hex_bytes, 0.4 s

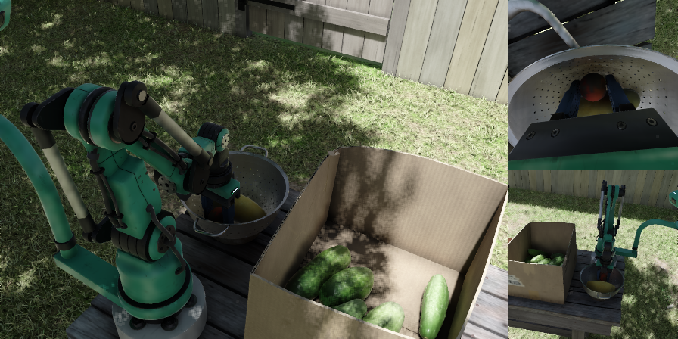R -65 630 624, 0 100 0, -81 0 59, 35. Camera 689, 0 64 77, 100 0 0

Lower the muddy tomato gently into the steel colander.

7E1802880800800800901
